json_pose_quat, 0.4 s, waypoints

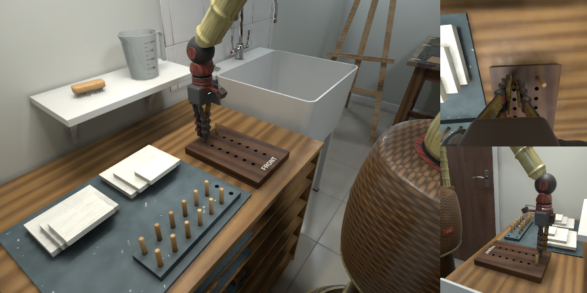R 689 113 815, 0 -1 -100, 17 -99 1, 9. Base. Camera 42 613 1310, 62 -55 -56, -67 -75 -1
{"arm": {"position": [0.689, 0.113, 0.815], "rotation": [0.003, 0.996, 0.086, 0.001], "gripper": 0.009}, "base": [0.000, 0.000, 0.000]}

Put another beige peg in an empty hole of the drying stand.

{"arm": {"position": [0.689, 0.113, 0.816], "rotation": [0.002, 0.996, 0.086, 0.000], "gripper": 0.019}}
